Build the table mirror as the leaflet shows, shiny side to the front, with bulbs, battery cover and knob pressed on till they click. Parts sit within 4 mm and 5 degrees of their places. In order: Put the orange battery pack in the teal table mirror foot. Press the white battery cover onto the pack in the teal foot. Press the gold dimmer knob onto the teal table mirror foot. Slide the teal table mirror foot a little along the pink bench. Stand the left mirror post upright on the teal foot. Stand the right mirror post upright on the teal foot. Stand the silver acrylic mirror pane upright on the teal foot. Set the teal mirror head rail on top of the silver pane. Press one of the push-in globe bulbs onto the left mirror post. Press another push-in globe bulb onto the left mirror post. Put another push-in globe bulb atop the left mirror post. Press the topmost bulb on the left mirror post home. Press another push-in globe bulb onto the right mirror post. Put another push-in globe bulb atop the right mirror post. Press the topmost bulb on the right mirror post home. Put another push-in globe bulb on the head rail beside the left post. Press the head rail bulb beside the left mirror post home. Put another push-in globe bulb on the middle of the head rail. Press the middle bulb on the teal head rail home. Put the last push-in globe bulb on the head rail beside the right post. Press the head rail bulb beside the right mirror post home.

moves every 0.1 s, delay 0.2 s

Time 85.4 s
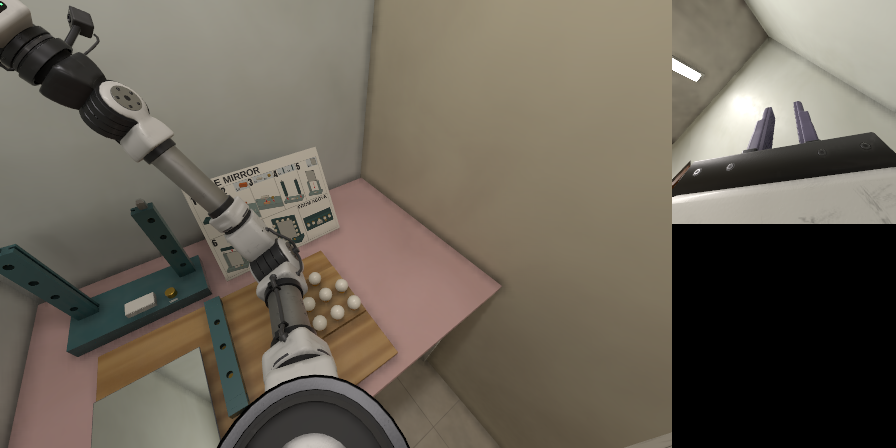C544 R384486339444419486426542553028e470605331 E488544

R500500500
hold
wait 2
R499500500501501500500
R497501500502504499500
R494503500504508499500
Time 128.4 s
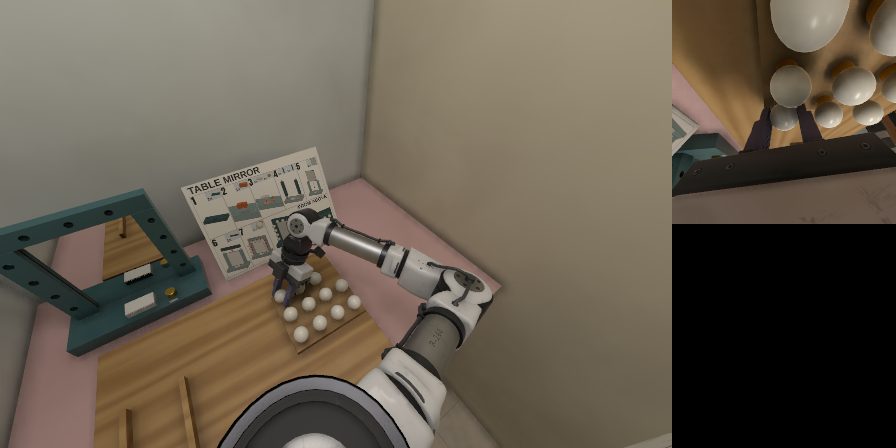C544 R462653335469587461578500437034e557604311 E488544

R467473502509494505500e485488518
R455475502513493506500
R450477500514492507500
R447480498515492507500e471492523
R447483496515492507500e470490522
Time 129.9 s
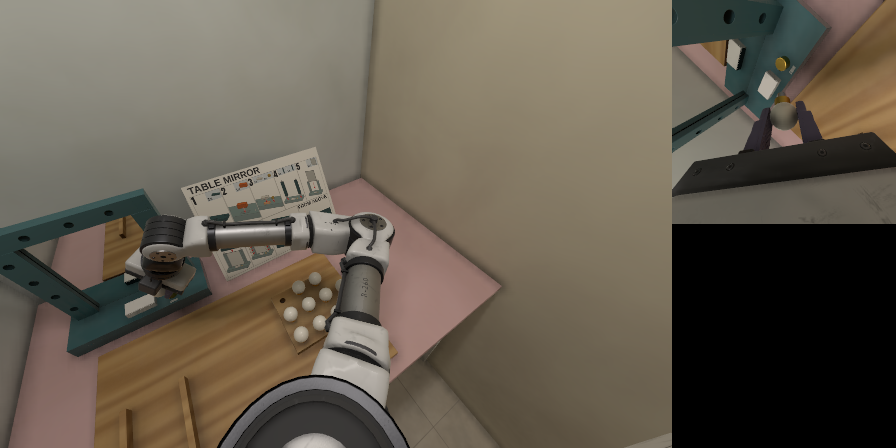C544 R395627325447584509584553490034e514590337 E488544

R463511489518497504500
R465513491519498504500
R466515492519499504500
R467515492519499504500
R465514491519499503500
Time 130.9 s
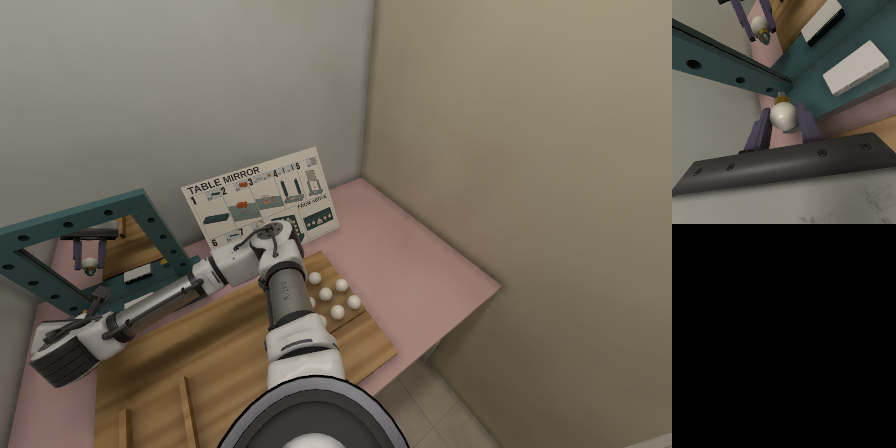C544 R354638313433554551574556538034e468595333 E488544

R491510504506500500500
R497505504
hold
hold
hold
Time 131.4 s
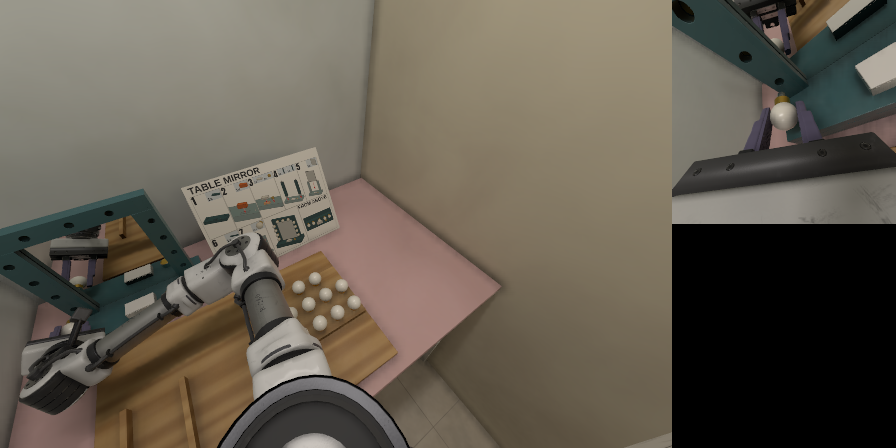C544 R345645312431543559572550548034e457597328 E488544

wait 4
R495499506
R491498511
R491498512
R493499511
R495500508
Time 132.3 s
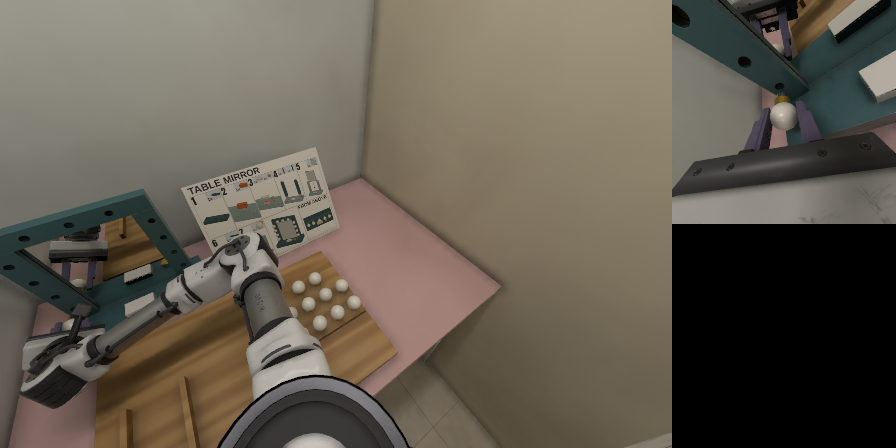C544 R343645314432543559573550548034e457597328 E488544

R498500504
hold
hold
hold
R498500503
R496500507
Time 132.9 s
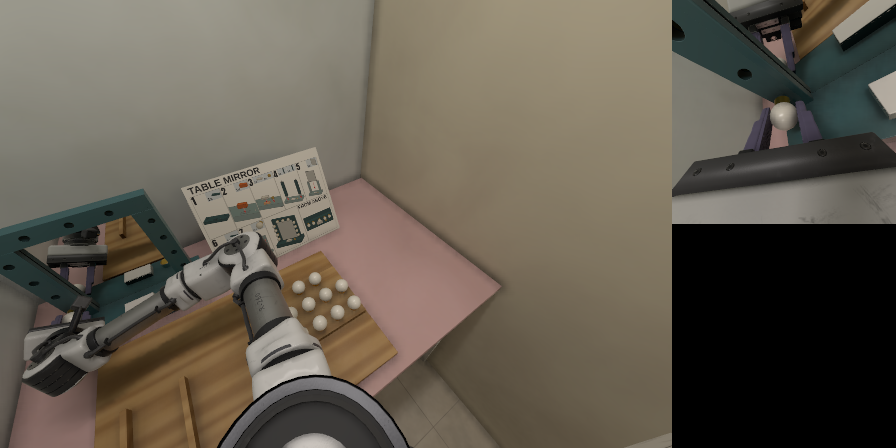C544 R341644318432543559572550548034e457597328 E488544

R495500508
R495500508
R495500508501500500500
R495500508
hold
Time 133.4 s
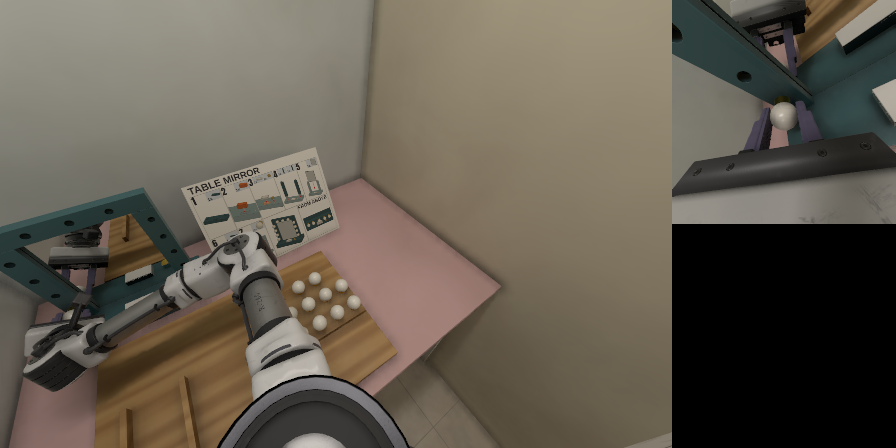C544 R339645320432544558573550548034e456597328 E488544

hold
hold
R499501502
R502501498
R502500497
R502500497
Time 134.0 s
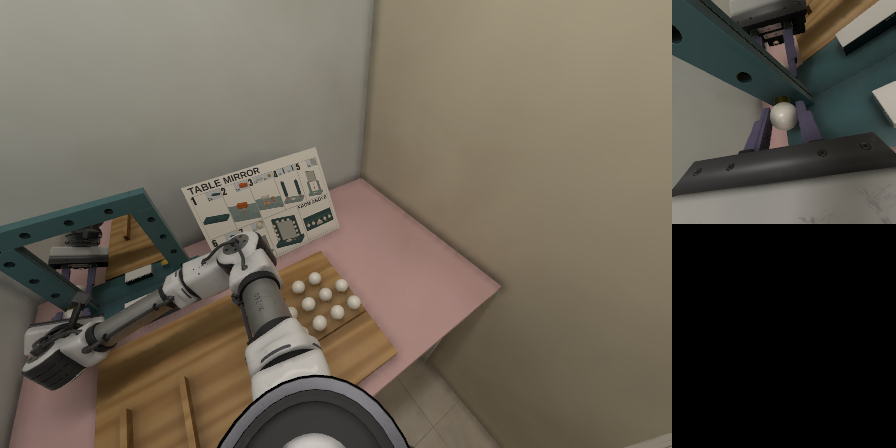C544 R339644320432544559573549548034e456596328 E488544

hold
hold
R501500499
R500500500499500500517
hold
R500500500
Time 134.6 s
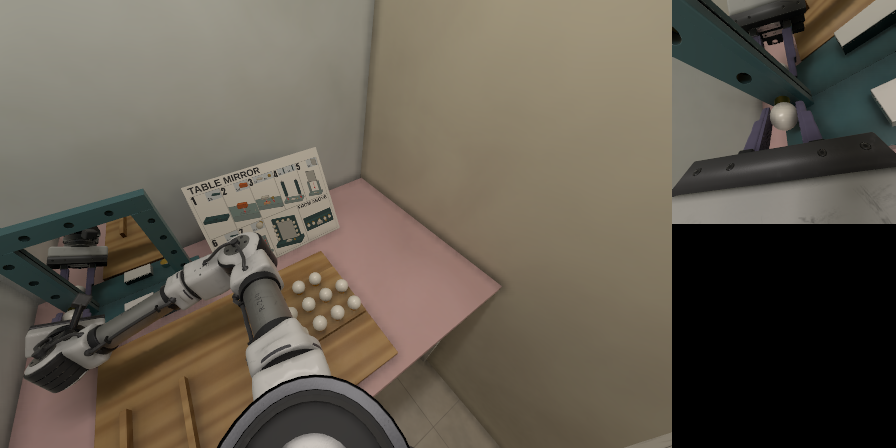C544 R340645319431543559572549548034e457597328 E488544

hold
hold
hold
R507500488
R516499477500500499496e501499501
R526495474498500498500e506496504
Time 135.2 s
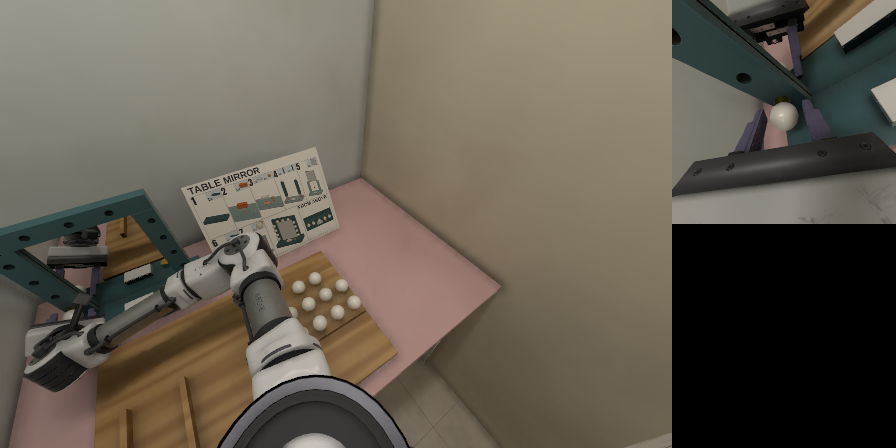C544 R340645319431543559572550548051e457597328 E488544

R534491479496500496500e516494509
R543488492493499493500e530488515
R549486505490499489500e541481519
R553488512489499487500e547479518
R555493514488500486500e549478515
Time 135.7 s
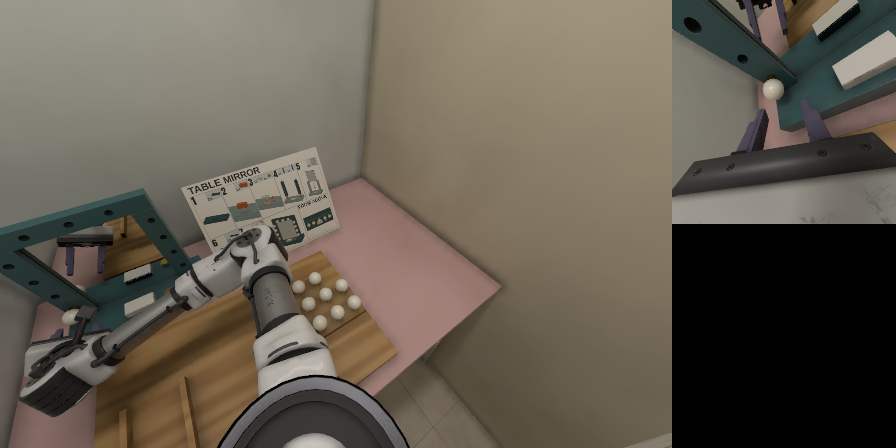C544 R355641309434551555575548546047e464594332 E488544

R555497516488500485500
R556498516488501484500
R556499516488502485500
R556499516488503485500
R557499517487504486500
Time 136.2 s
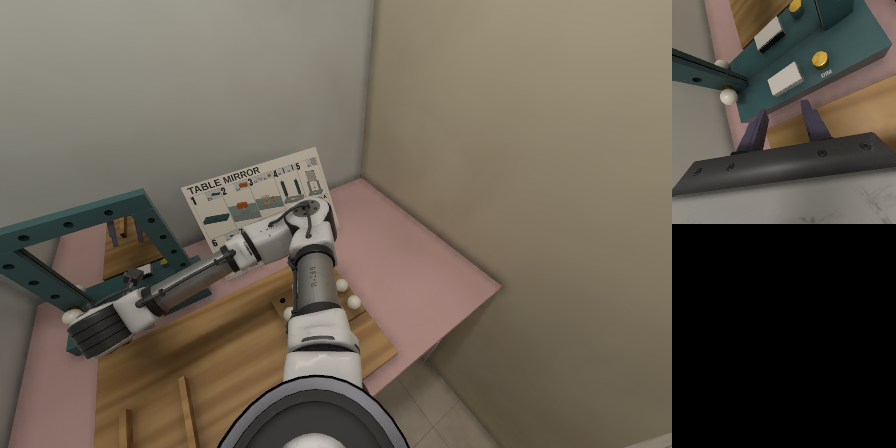C544 R381637316448574544585537538047e490583339 E488544

R557498517487505487500
R556497517487506488500
R555495517487507488500
R555495517486508489500
R556495516486508490500
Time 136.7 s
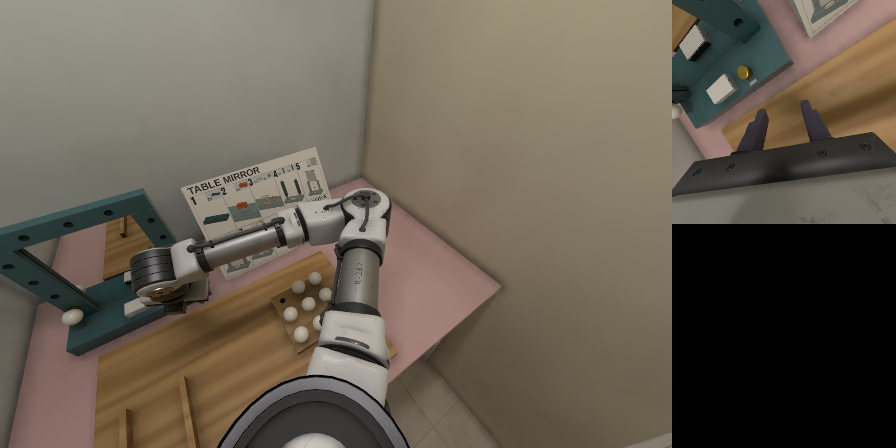C544 R412636325472592528595521525047e516577338 E488544

R556495516486508492500
R555496516485509493500
R555498515485510494500
R554501515485510495500
R552505514485509496500
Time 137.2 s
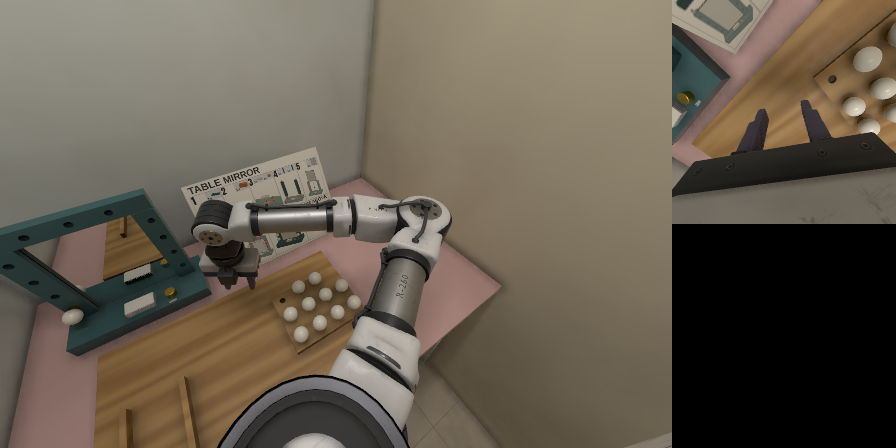C544 R444634335493600503600507505047e539576330 E488544

R548509513486509498500e527495481
R537512511489508499500
R525511508492506499500
R513509504
R505505502
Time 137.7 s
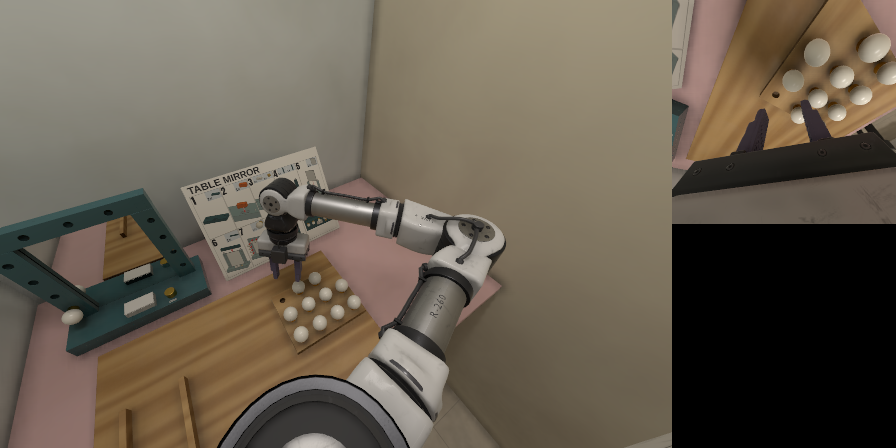C544 R470637342497598479599500487047e555577319 E488544

R501502500500500500500
hold
hold
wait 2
R501510500
R502520500500501500500
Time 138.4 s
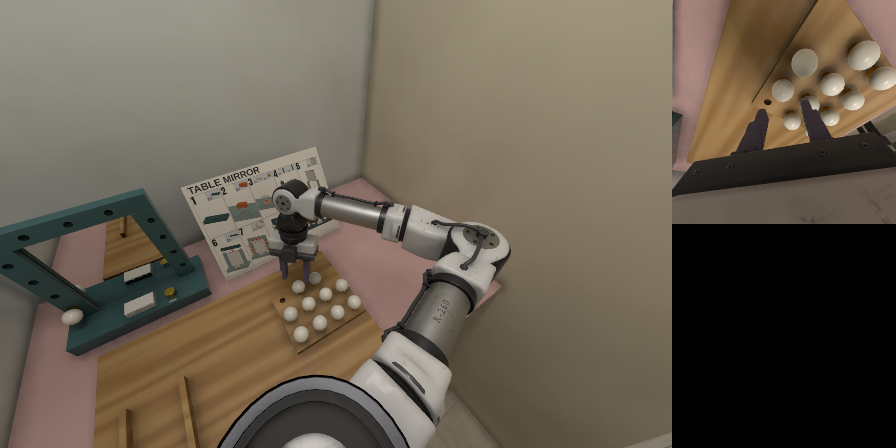C544 R473639343497597475599499485047e556579318 E488544

R501523500e500511499
R501521500e499507500
R500519500
R500517500
R500511501
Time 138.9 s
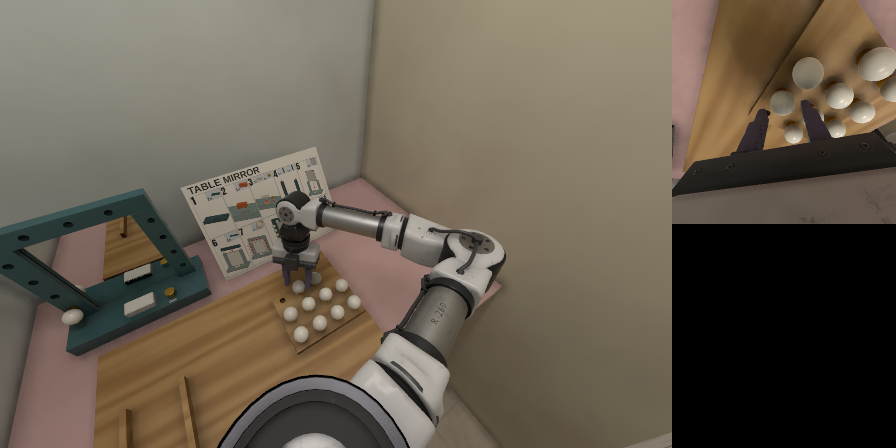C544 R474648343497597475599499484047e556584317 E488544

R500506500
R500502500
hold
R500499500500500500460
R500500500500500500460
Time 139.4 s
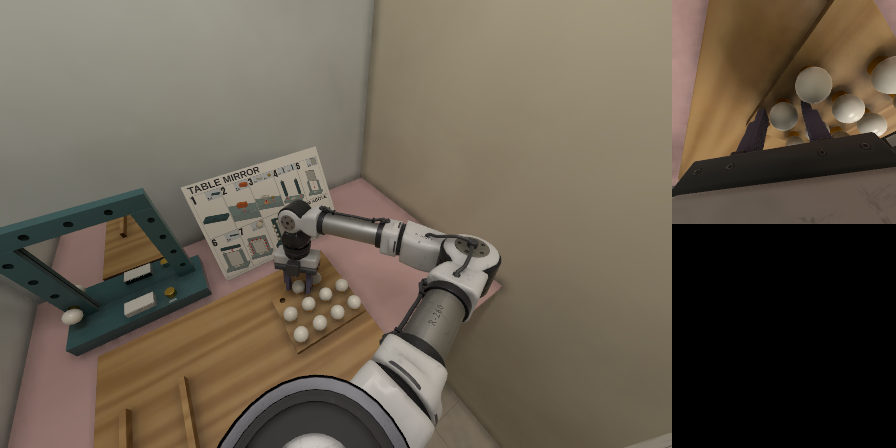C544 R474654343497597475599499484047e556586317 E488544

R500500500500500500460
hold
R500500500500500500465
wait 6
R500488500
R498477501
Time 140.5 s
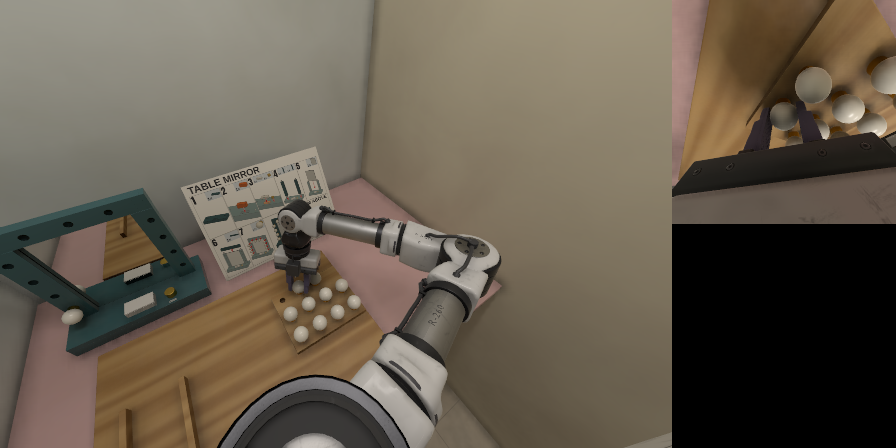C544 R474654343497597475599499484034e556586317 E488544

R486472507505498502500e495485506
R473473514509496505500e490485510
R462475519512495507500
R455476519514495508500
R452476516515495509500
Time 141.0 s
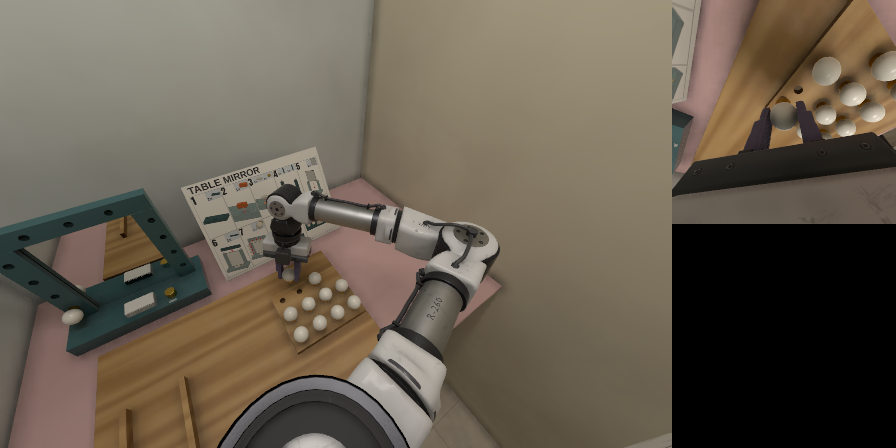C544 R466642347493598483599505488034e554581320 E488544

R451477512515494509500e480492514
R450478508515493509500
R450478504514493508500
R450478499514494508500
R449480495514493509500
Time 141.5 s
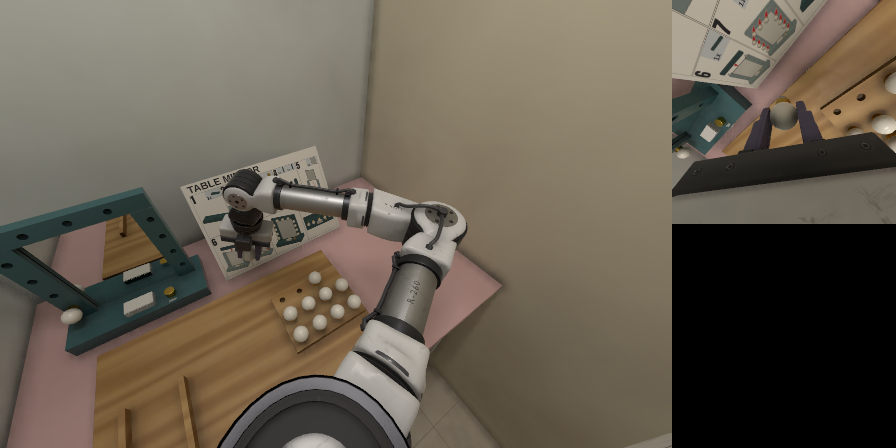C544 R439628354477597508597522503034e542577328 E488544

R449483489514493509500e473494512
R450485485514493508500e472492511
R452489479514493507500e469495511
R454493475513493507500e468500510
R456496471513494507500e465498509
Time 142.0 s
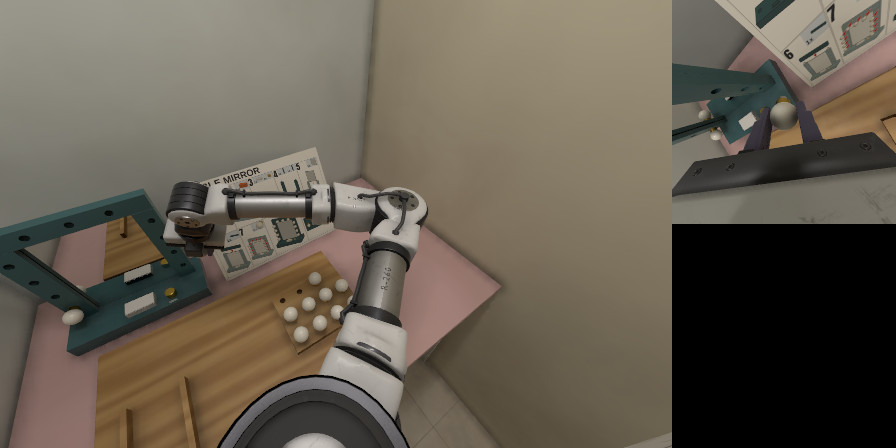C544 R412619349461588528592533523034e527573335 E488544

R459503468514495506500
R461506467514496506500
R462510466514497506500
R463511468514499507500
R462511471514500509500
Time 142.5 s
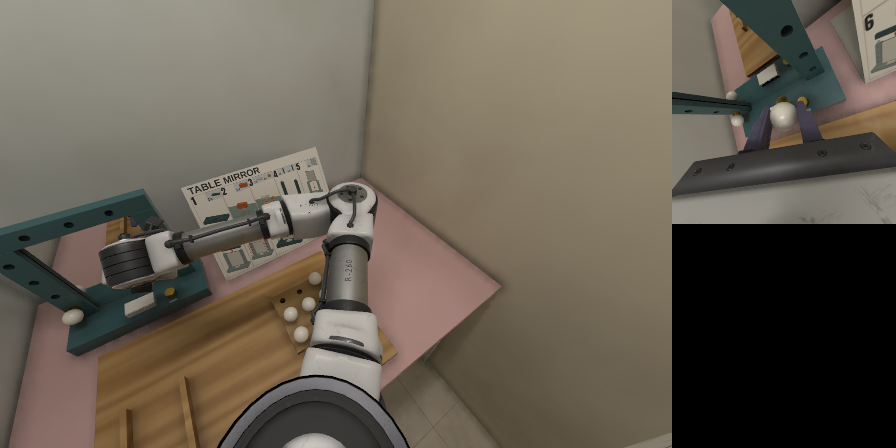C544 R390620332448573544584536540034e507575339 E488544

R459510474513501510500
R456509477513502511500
R454508480513503512500
R453506483512504514500
R455506487511505514500
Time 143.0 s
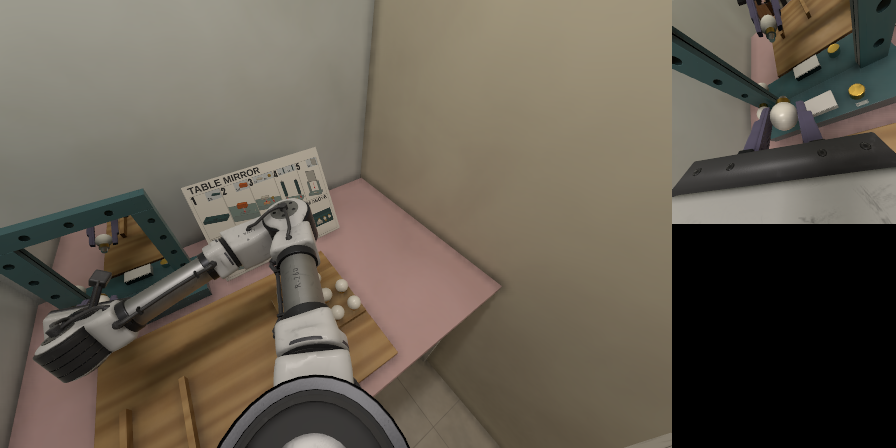C544 R368626317438550561578539549034e478583337 E488544

R460506491509505512500
R469506497506505510500e468512482
R479506502504505507500
R489504504502503504500
R495502503
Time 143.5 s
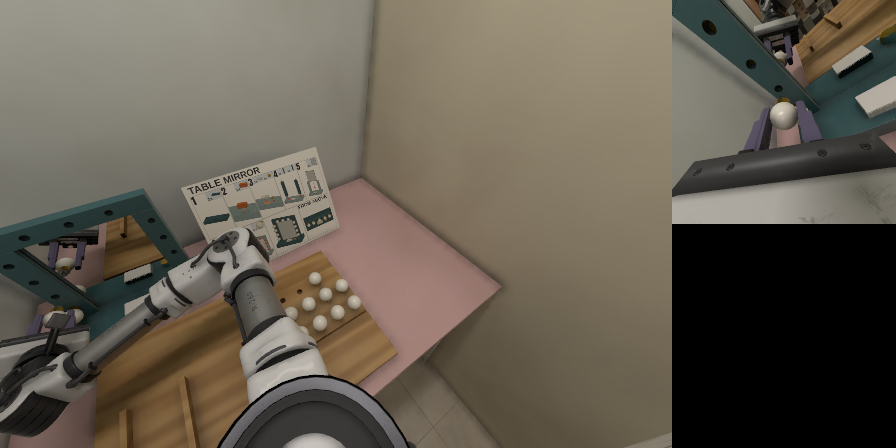C544 R347629312435525572573548549034e453593327 E488544

hold
hold
hold
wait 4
R496498506500501500500
R492496512
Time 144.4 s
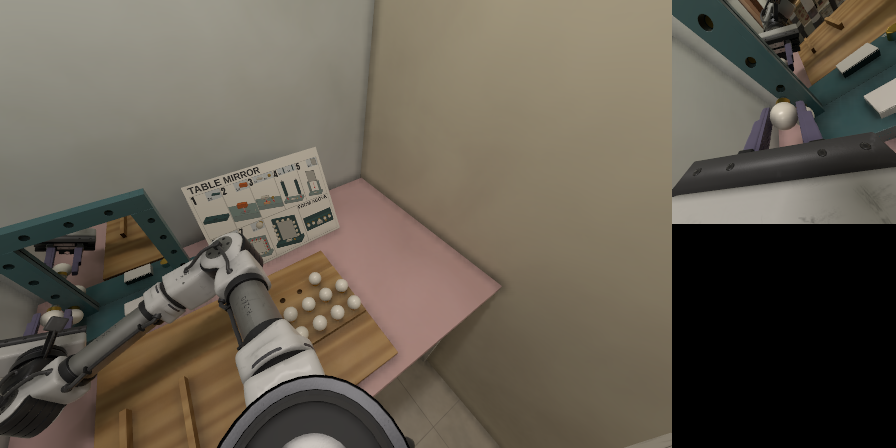C544 R345630312436522574573549548034e450594325 E488544

R491497514
R492499513
R495500509
R497500505
R499500502500500501500
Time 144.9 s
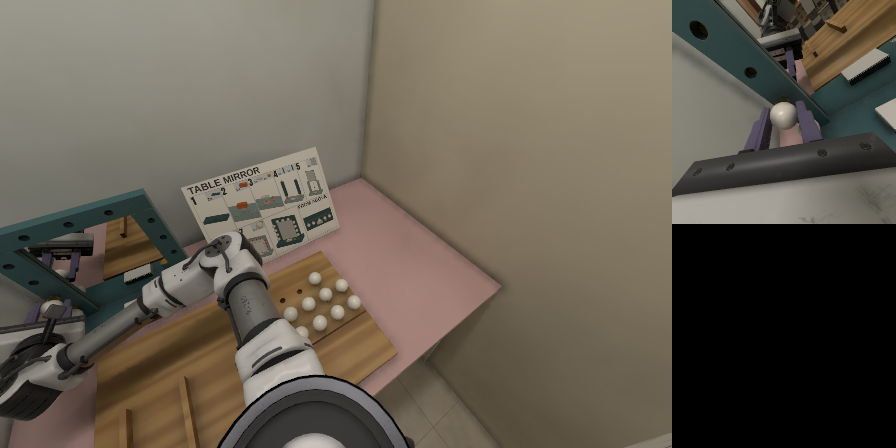C544 R341629318437522574573549547034e450594325 E488544

hold
R500500500
hold
hold
hold
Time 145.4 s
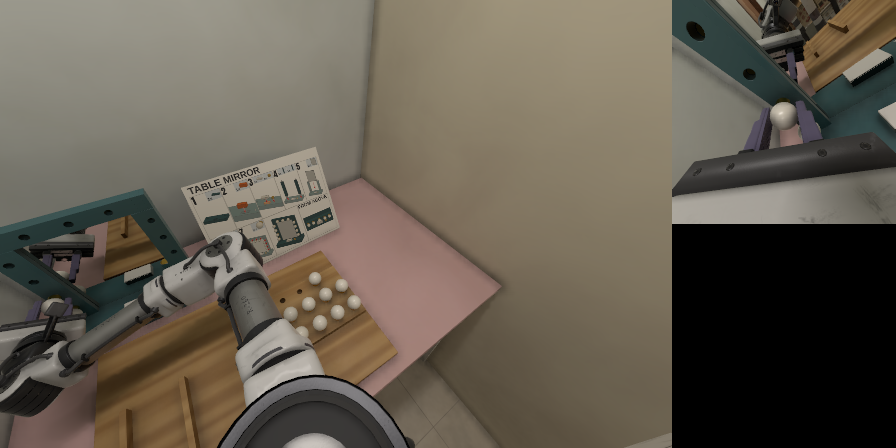C544 R340629319437522574573550547034e450594325 E488544

R498500504
R496500507
R495500508
R495500508
R495500508
R496500508
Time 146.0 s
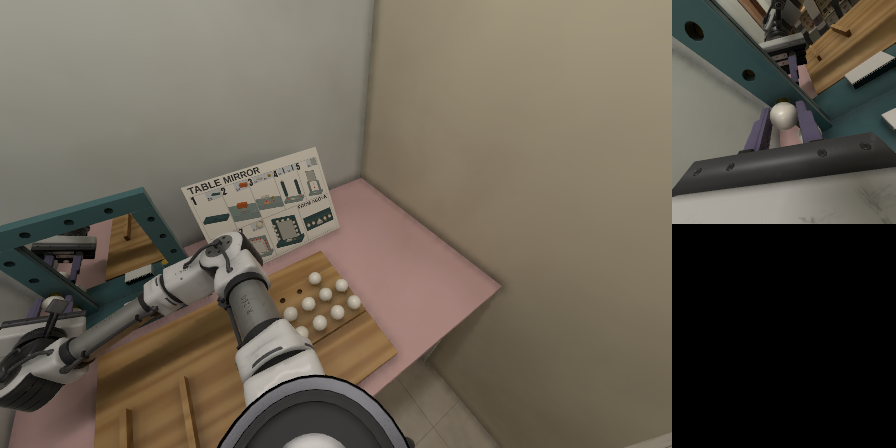C544 R339629321437522574573550547034e450594325 E488544

hold
R496500507
hold
hold
hold
R501500501
